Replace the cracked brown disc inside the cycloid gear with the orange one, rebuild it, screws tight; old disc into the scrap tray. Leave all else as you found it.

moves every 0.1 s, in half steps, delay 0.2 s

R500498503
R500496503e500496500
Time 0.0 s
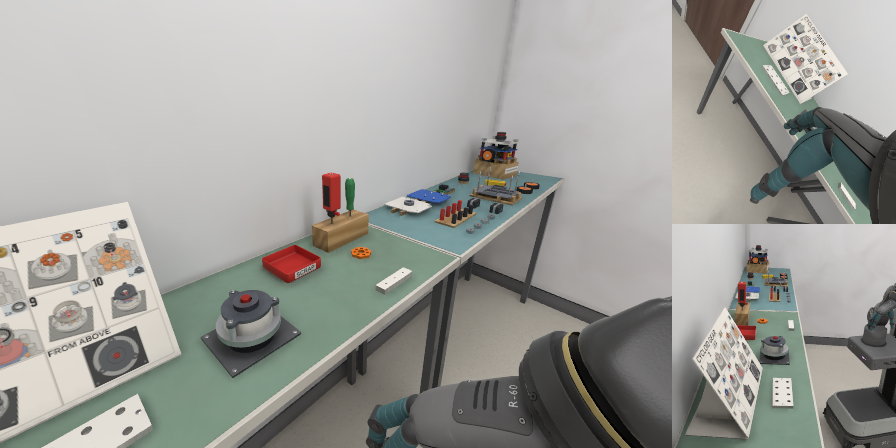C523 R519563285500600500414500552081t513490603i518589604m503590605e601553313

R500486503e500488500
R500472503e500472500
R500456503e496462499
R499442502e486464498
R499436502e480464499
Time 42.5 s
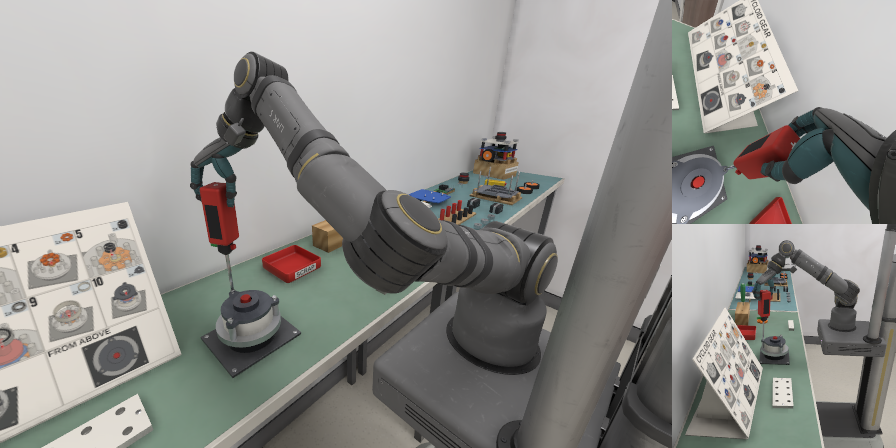C523 R449542387501600502404501527035t515514605i517562605m504562605e516535330

hold
hold
hold
hold
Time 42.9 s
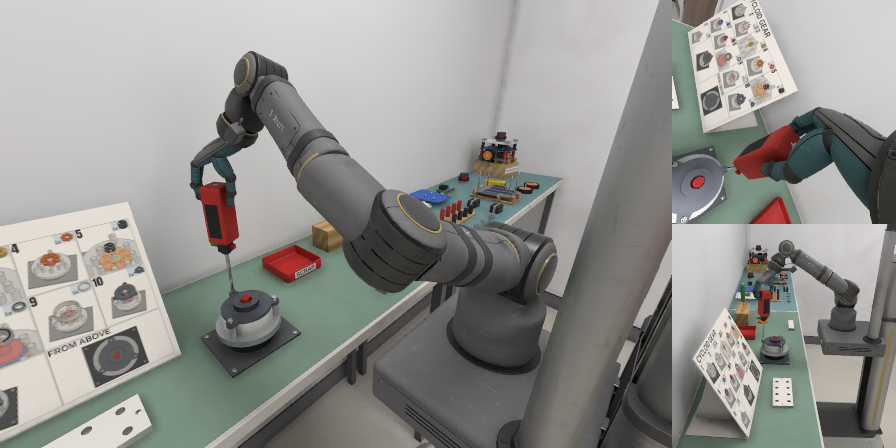C523 R449542387502600502404501527035t515514605i517562605m504562605e516535330

R499516502
hold
hold
R497514503
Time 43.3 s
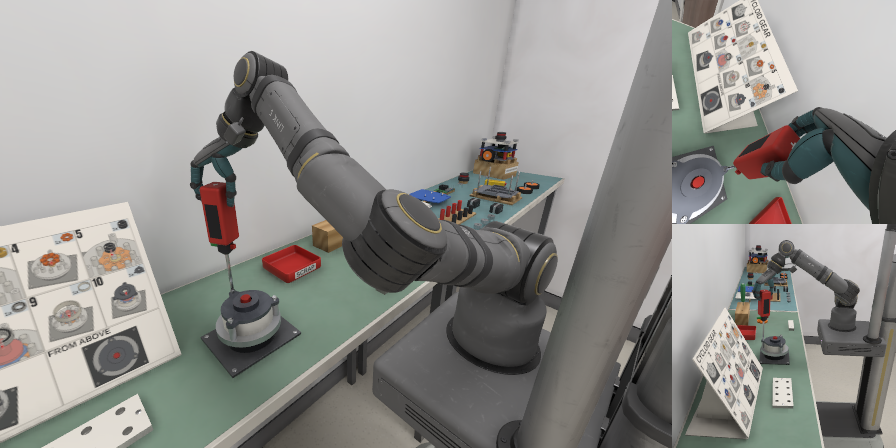C523 R449542387502600502404501527035t515514605i517562605m504562605e516535330

hold
hold
hold
hold
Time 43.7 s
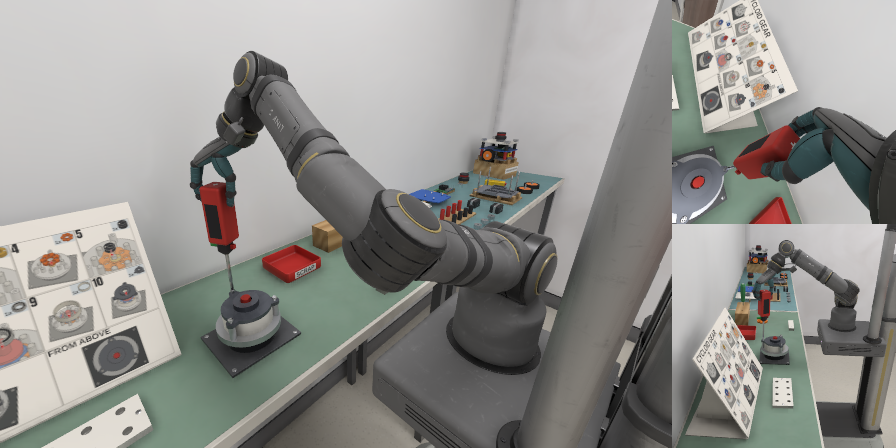C523 R449542387502600502404501527035t515514605i517562605m504562605e516535330

hold
hold
hold
hold
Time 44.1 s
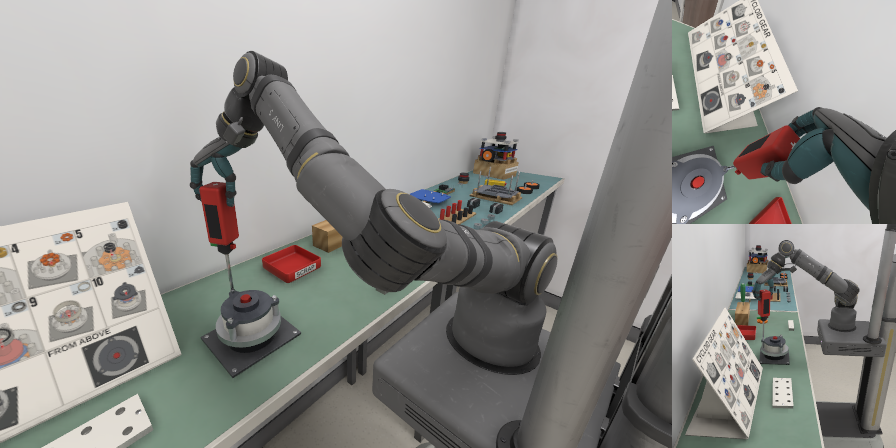C523 R449542387502600502404501527035t515514605i517562605m504562605e516535330

hold
hold
hold
hold
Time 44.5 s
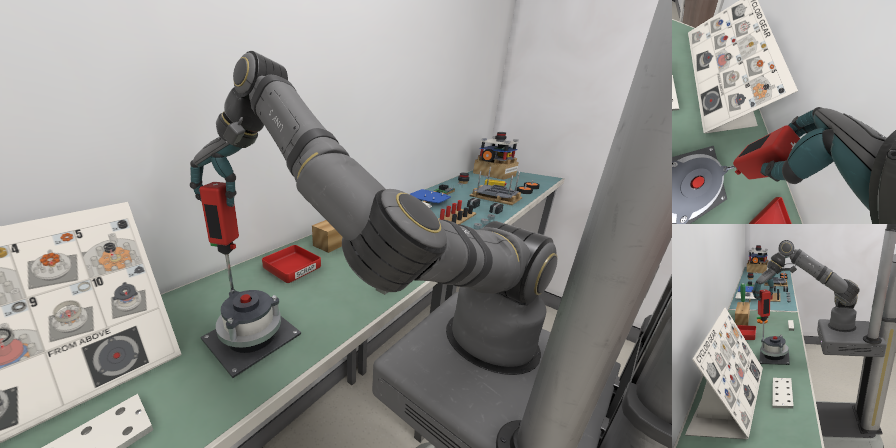C523 R449542387502600502404501527035t515514605i517562605m504562605e516535330

hold
hold
hold
hold
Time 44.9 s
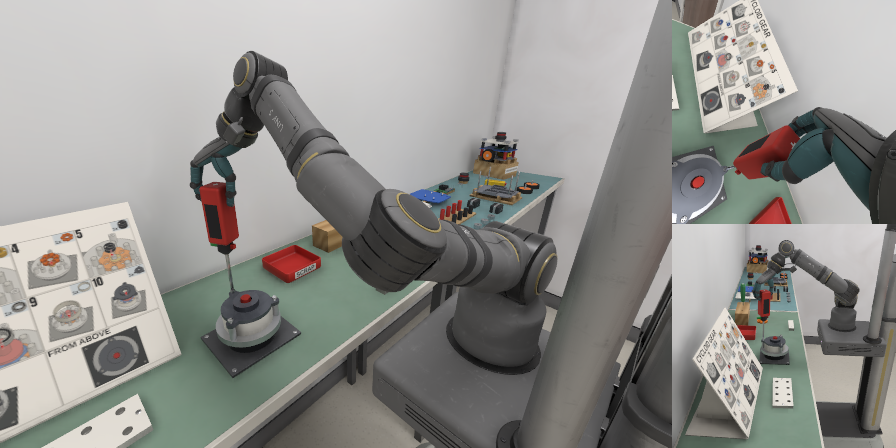C523 R449542387502600502404501527035t515514605i517562605m504562605e516535330

R499498502
R500484503
R504470511500502500500
R513462522500504500500
